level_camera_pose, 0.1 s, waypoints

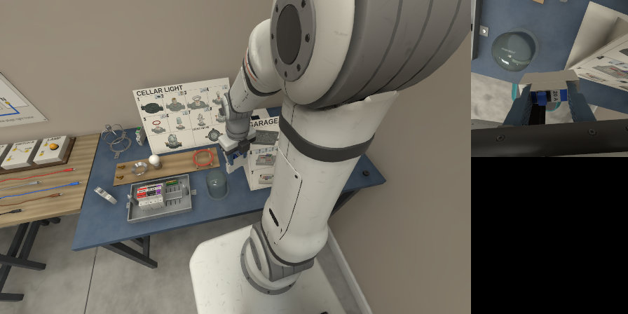R 6 542 407, 1 100 0, 82 -1 57, 44. Base. Head -19 53. Camera 758, 0 80 60, 100 0 0
R502635352501600500582499557044 B500500500 E500500

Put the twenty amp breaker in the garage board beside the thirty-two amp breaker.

R486636350500600500566500575033
